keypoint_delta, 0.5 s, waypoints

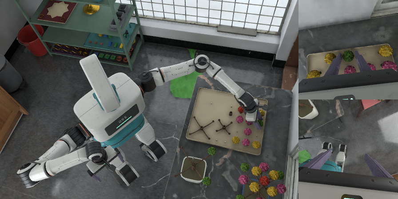R -372 1342 425, 0 100 0, -77 0 -64, 128. L 423 1621 750, 40 91 -13, -30 0 -95, 51. Base. Camera 1671, -12 85 51, 99 14 0

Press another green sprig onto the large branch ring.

R500500500 L500505500512501538488500462 B500500500
